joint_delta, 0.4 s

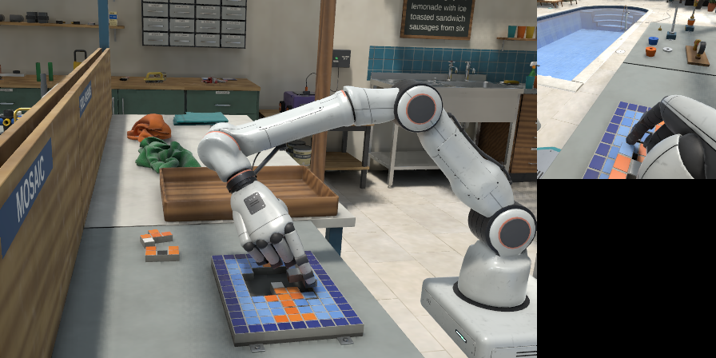R joints 4 36 73 -16 128 -132, 542 61 67, -52 -10 -85, -3 100 -9, 66, tips 22 7 177, 22 125 178, 9 64 89, -15 61 80, -31 60 72. Torso joints 393. Base. Camera 818 1122 549, -18 -95 -27, -98 18 4

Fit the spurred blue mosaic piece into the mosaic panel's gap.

R500506502505482502485t502532498i502469498m500500500r500500500l501499501
